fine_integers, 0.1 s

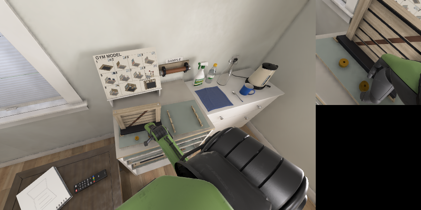R 422 -177 42, 0 0 -100, 100 -6 0, 25, tips 15 19 124, 15 74 125, 6 43 74, -10 40 66. Base. Head -33 52. Camera 113 -41 791, 52 -34 -79, -55 -84 0
42209,-17735,4155,-22891,-21496,-3,2471,1492,1900,12409,1522,7396,12533,633,4346,7379,-984,4021,6573,0,0,0,-5771,9061

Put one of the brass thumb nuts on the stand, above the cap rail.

42211,-17748,2646,-22903,-21496,-12,2451,1507,1886,12409,1511,7383,12528,630,4367,7331,-985,4021,6563,1,-1,3,-5764,9060
